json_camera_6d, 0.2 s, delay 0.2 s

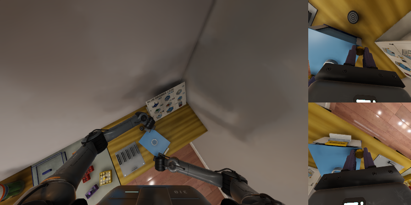R 40 448 822, 0 37 93, -36 87 -34, 25. L -34 219 911, 0 36 93, 45 -83 32, 24. Base. Head 0 69. Camera 1846, 0 -36 -93
{"right": {"position": [0.040, 0.448, 0.822], "rotation": [0.932, 0.337, -0.134, -0.363, 0.867, -0.343], "gripper": 0.025}, "left": {"position": [-0.034, 0.219, 0.911], "rotation": [-0.891, -0.424, 0.162, 0.454, -0.831, 0.321], "gripper": 0.024}, "base": [0.000, 0.000, 0.000], "head": [0.000, 1.198]}

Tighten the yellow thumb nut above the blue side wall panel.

{"right": {"position": [0.040, 0.445, 0.822], "rotation": [0.305, 0.886, -0.348, -0.952, 0.283, -0.114], "gripper": 0.000}, "left": {"position": [-0.034, 0.220, 0.910], "rotation": [-0.207, -0.910, 0.359, 0.978, -0.193, 0.075], "gripper": 0.000}, "base": [0.000, 0.000, 0.000], "head": [0.000, 1.198]}
